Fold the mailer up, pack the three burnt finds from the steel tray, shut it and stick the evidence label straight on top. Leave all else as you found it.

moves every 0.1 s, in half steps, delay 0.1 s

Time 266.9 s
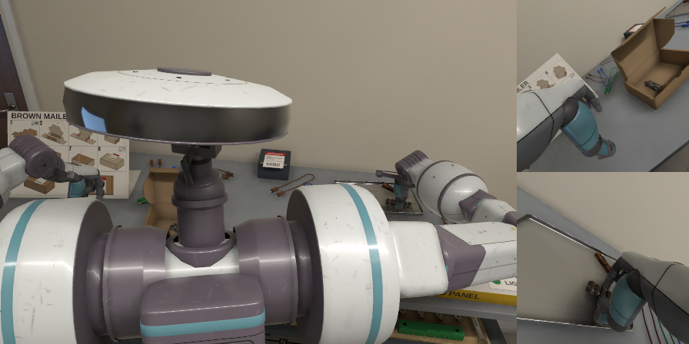C533 R634716539508600497533500594008t525536633i527576635m509554588e642642403 L385681482500600500472500404049t521490653i521395655m509446593e316634361

R500476500m500500496
R500464500
R500450500i501493497m500500496
R500436500e508472500
R500426500
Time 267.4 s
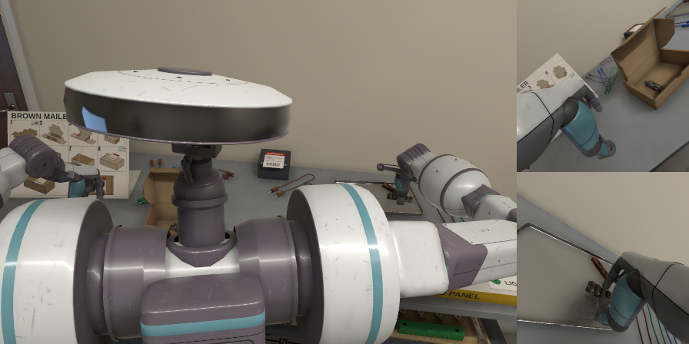C533 R634706539508600497534500594008t524537633i526575635m509554582e644638403 L385681482500600500472500404049t521490653i521395655m509446593e316634361

R500438500m500501498
R500470500
hold
Rm500501499
hold
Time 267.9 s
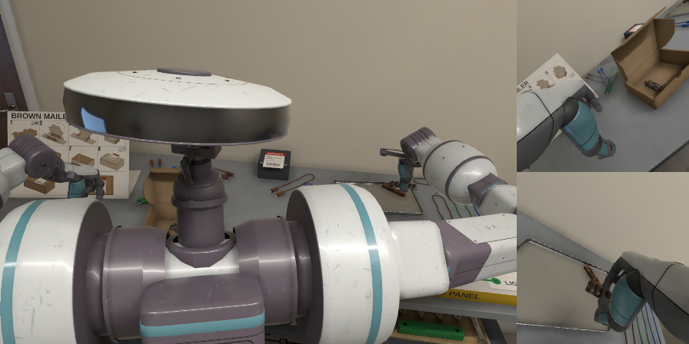C533 R634696539508600497533500594008t524537633i526575635m509555579e645635402 L385681482500600500472500404049t521490653i521395655m509446593e316634361

R473496487501490499500
R424492469501470496500
R388490453504456493500
R377490448506452494500
R377490448504452496500
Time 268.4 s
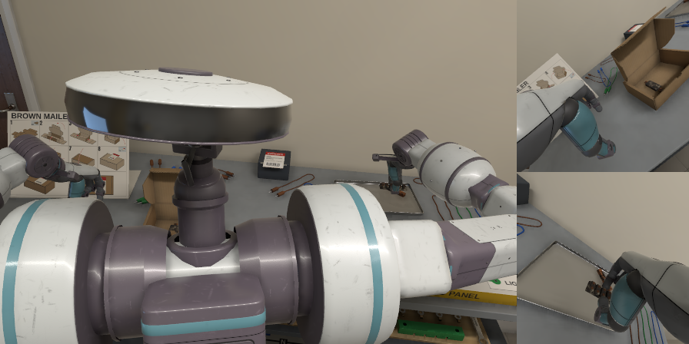C533 R617695532512599502511497599009t524537633i526575635m509556579e648631396 L385681482500600500472500404049t521490653i521395655m509446593e316634361

R378490449503452494500
R378492449503452494500
R378492449501452496500e504488496
R378490449503450497500
R378488449503450497500
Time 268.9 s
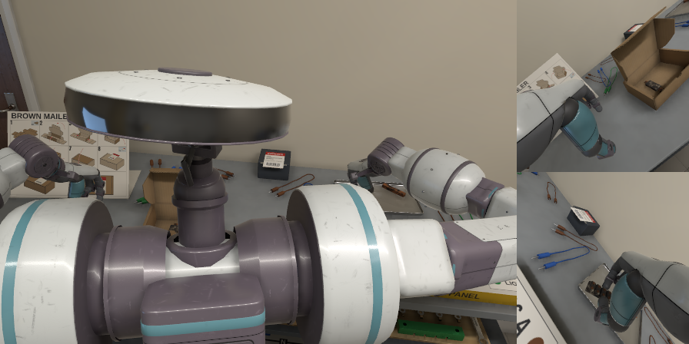C533 R585692519516598512467494594009t524537633i526575635m509556579e649628394 L385681482500600500472500404049t521490653i521395655m509446593e316634361

R378492449501452496500
R378492449503452494500
R378492449503452494500
R378490449504450496500
R380490451504450496500
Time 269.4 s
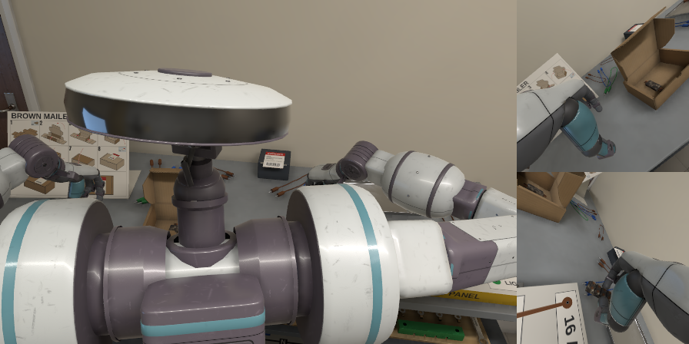C533 R552689506514596522429494570009t524537633i526575635m509556579e646634399 L385681482500600500472500404049t521490653i521395655m509446593e316634361

R378490452503452494500e472532548
R378490452503452494500
R380490451503452494500
R380492451501452496500
R380490453503452494500
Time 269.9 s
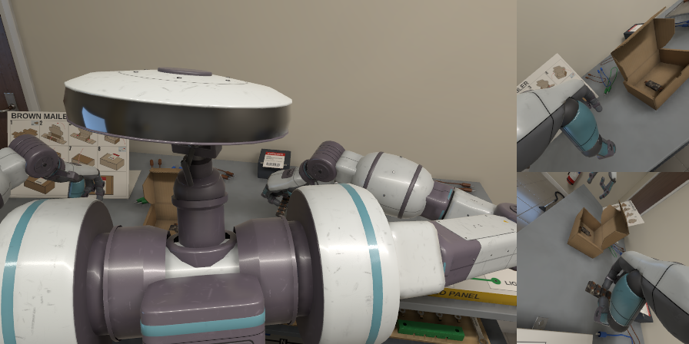C533 R523687495509595531407497536009t524537633i526575635m509556579e639642410 L385681482500600500472500404049t521490653i521395655m509446593e316634361

R378492461504458496500
R377498470504472499500e424544576
R376502486507484501500e415546576
R374508496508494503500
R376512503508498506500
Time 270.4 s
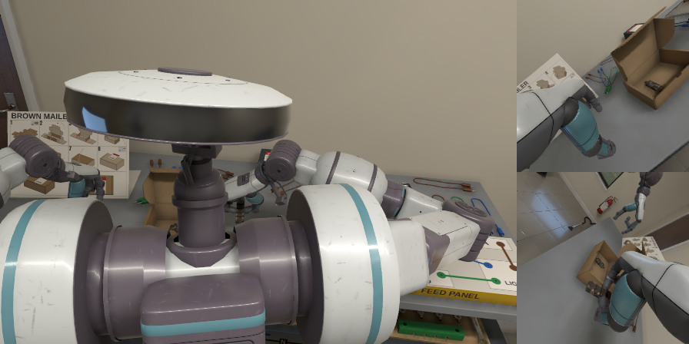C533 R490686486501593537400499505009t524537633i526575635m509556579e620654431 L385681482500600500472500404049t521490653i521395655m509446593e316634361

R383512510510500507500
R400518516507502507500
R421524526503502508500
R445532533500500508500
R466544531497500506500
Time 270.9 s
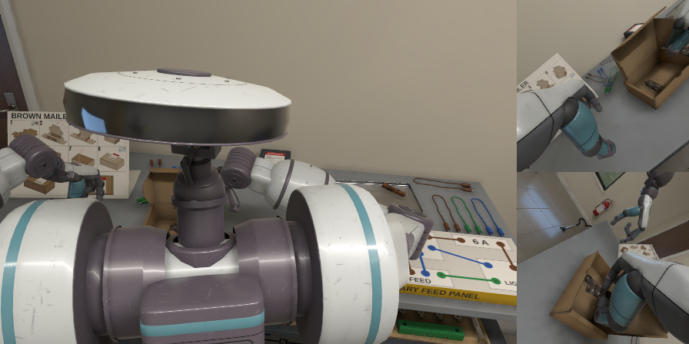C533 R461690490497591542400494505009t524537633i526575635m509556579e595667443 L385681482500600500472500404049t521490653i521395655m509446593e316634361

R484556527493500504500
R496562521492500503500
R501560518492500503500
R503554514493500501500e501508493
R500546511493498501500
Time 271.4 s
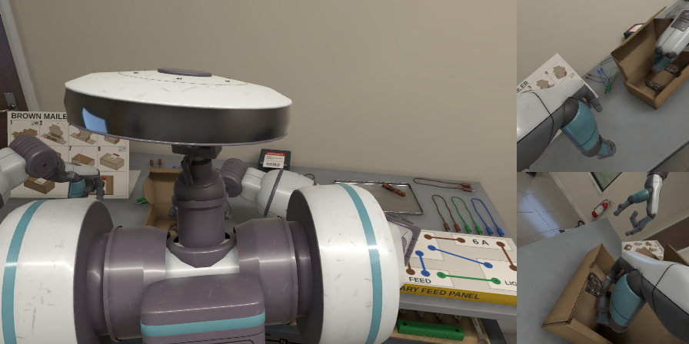C533 R456704496494593536400491505009t524537633i526575635m509556579e591673443 L385681482500600500472500404049t521490653i521395655m509446593e316634361

R497534508493498501500
R492526506494500500500
R486514503
R479508501
R475504500
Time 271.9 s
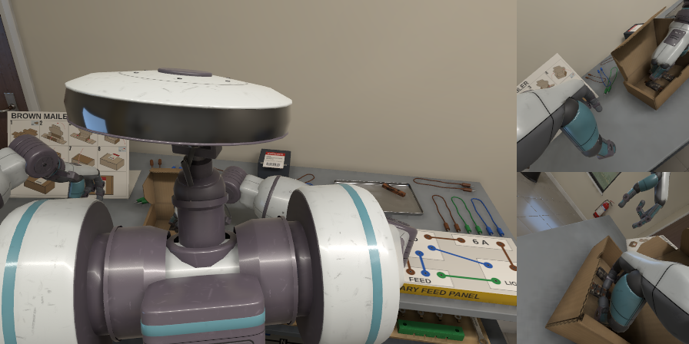C533 R454713498493595531400491505009t524537633i526575635m509556579e588675443 L385681482500600500472500404049t521490653i521395655m509446593e316634361

R475502500
R477502500
R483504500
R489506500
R493506499t500505499i501493496
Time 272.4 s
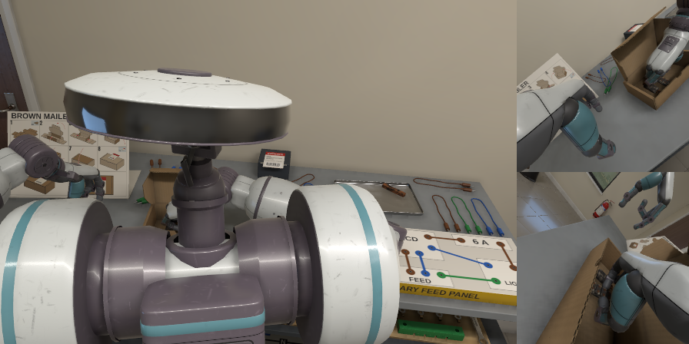C533 R448714498493595531400491505009t524536633i527575635m509556579e583677444 L385681482500600500472500404049t521490653i521395655m509446593e316634361

R497506500
hold
hold
hold
R500500500500500500500
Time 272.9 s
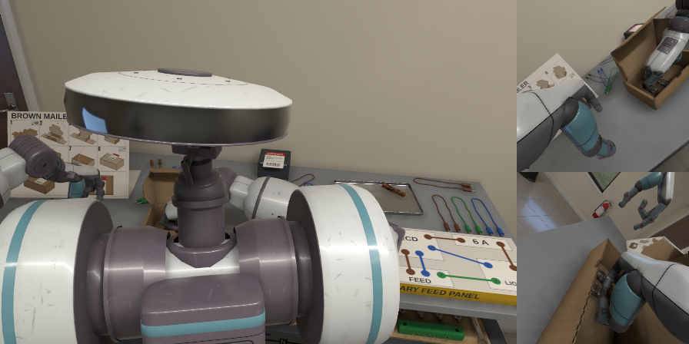C533 R447714498492595531401491505009t524536634i527575634m509556579e582677444 L385681482500600500472500404049t521490653i521395655m509446593e316634361

hold
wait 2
Rt501504499i501496498
Rt500501500i500499500
Rt500499500i500501500
hold
